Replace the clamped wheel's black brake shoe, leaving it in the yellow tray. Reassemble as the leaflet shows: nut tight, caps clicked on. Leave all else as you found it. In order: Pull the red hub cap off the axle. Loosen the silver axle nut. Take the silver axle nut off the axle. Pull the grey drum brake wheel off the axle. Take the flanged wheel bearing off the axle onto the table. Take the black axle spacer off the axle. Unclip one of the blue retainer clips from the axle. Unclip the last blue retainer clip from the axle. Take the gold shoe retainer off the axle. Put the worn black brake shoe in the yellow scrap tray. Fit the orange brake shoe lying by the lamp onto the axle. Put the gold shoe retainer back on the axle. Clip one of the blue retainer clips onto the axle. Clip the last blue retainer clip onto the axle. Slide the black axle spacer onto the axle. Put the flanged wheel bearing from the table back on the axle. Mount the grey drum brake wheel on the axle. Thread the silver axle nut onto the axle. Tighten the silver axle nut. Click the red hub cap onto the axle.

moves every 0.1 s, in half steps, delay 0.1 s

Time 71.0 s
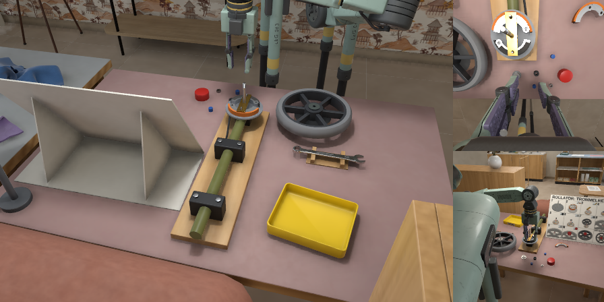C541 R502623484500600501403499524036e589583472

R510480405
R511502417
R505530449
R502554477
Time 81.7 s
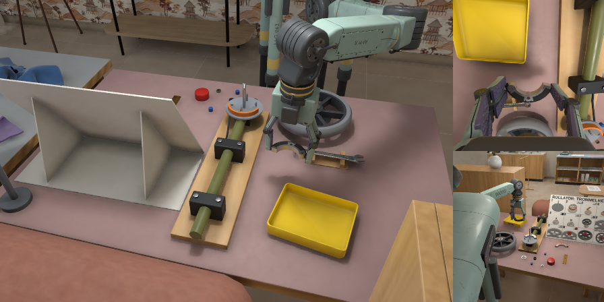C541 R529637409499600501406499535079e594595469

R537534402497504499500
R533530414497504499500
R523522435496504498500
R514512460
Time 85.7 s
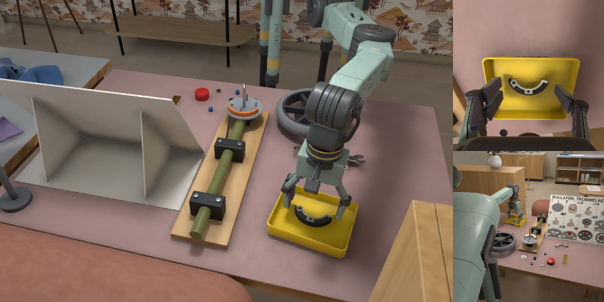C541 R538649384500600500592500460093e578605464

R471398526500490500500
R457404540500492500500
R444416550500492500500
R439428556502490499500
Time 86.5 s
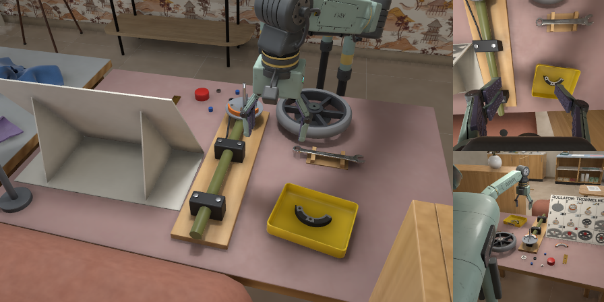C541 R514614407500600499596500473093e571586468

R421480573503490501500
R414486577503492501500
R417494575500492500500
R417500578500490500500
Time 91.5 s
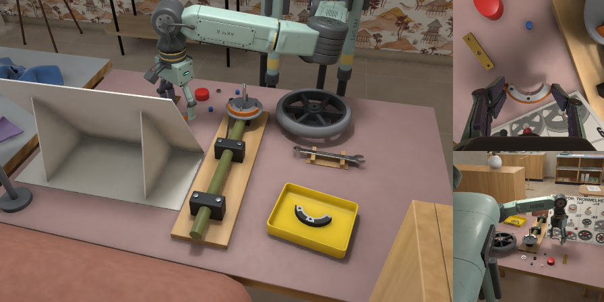C541 R463644463500600500567500425082e551601467

R554470506502598499500e553478497
R555472507502598499500e550472501
R556474506499596498500
R558476508499596498500e555490500
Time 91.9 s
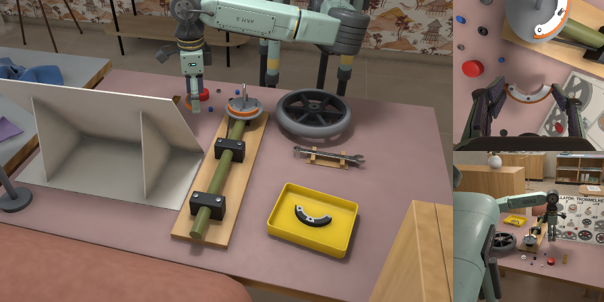C541 R474638465500600500502500400082e563594466

R556480506502596499500e553482504
R559480507502598499500e555486505
R558482508502596499500e556488506
R560488509501596497500e558490508
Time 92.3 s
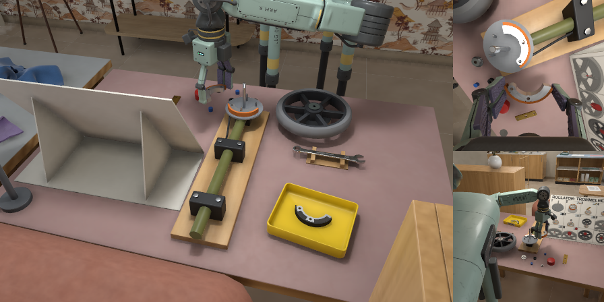C541 R488633467499600500429499430082e578591467

R562490508499596498500e558496508
R558496508500594500500e557494511
R549508506502586499500e550506508
R541516504501574497500e537522502
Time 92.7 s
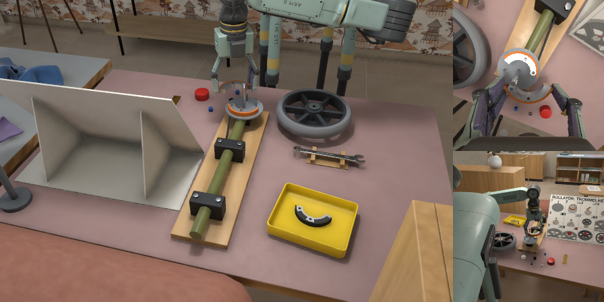C541 R499631468499600499401499484082e588590469

R523518502502548499500e522516500
R507514500500524500500e509498503
hold
R500502500500502500500
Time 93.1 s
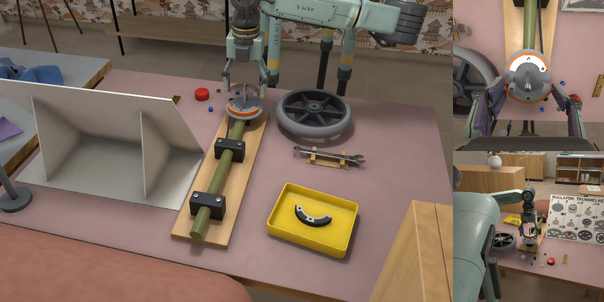C541 R505634469500600500403500522082e593592469

R500500500
hold
hold
R502506499
R502510496
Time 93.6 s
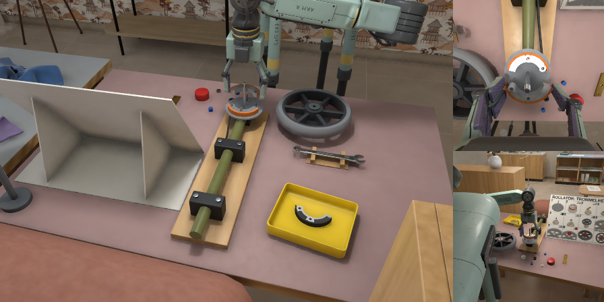C541 R505635469500600500403500523082e593592470

R501516497
R500516500
R501512502
R500504500500498500500
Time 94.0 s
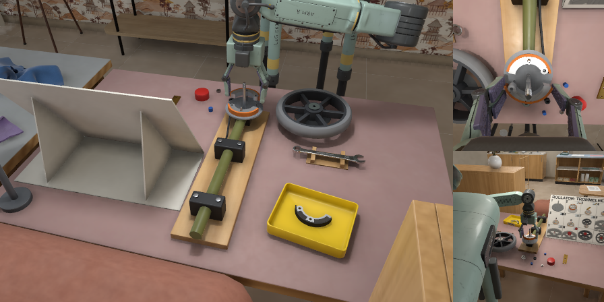C541 R505638469500600500403500523082e594593469

hold
hold
R500510500
R500518500
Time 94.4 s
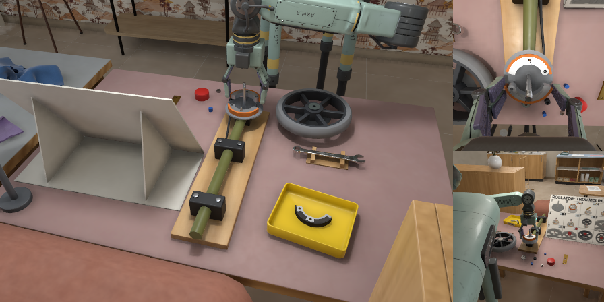C541 R505638468500600500403500522082e594593469

R500520500
R498518501
hold
hold
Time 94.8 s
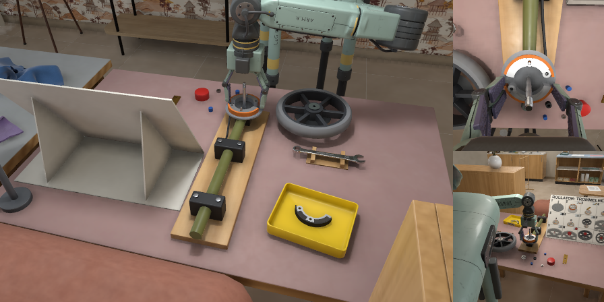C541 R505642468500600500403500522082e594595469

hold
R501500502500500500516
hold
hold
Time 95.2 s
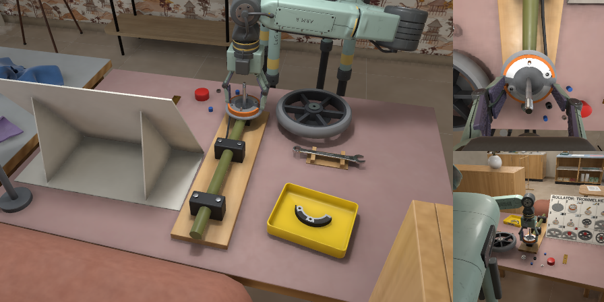C541 R505643469500600500403500523086e594595469

hold
hold
hold
R499486498
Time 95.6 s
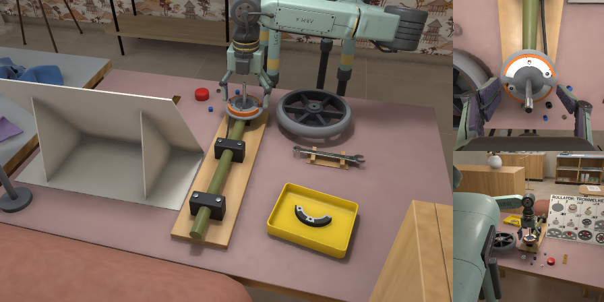C541 R505642469500600500403500522098e594595469

R499462498
R500434500
R500410500
R493410504
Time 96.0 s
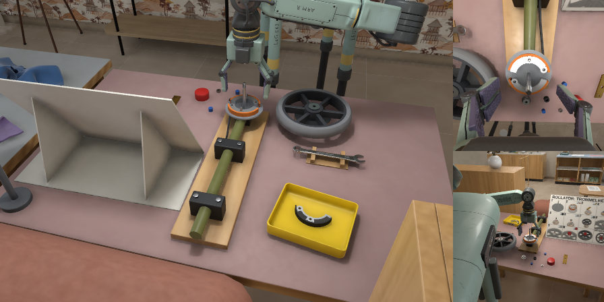C541 R505630469500600500403500522098e593589470

R482430509
R461466518
R433498529
R414524536500502500460
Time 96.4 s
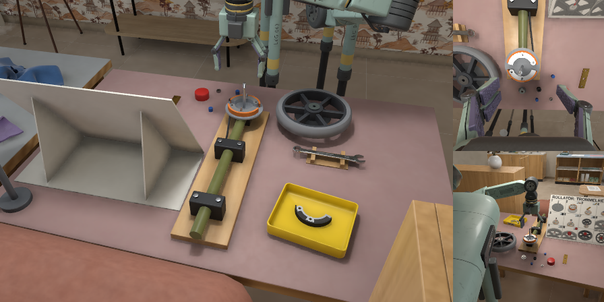C541 R499620471500600500403500522098e588584471

R409540540500502500460
R412550538500500500460
R411558539501500502460
R415560538499500503460
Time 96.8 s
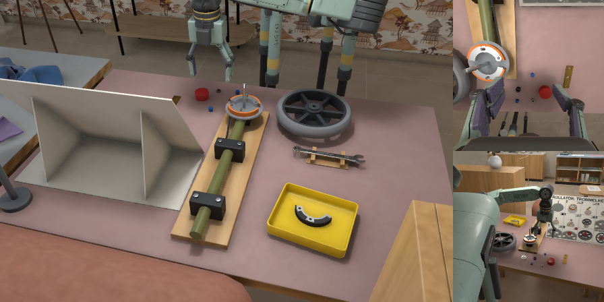C541 R480629480501600500403501523082e570585469

R417564537498500501460
R418566536498500501468
R420570535
R433562529
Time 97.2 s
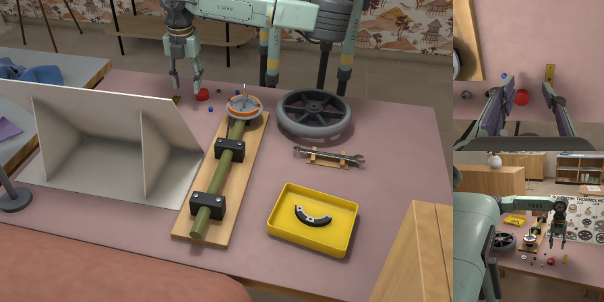C541 R460645488501600500403501523041e548591470

R446552523501502502500
R465536516
R479522509
R492508503
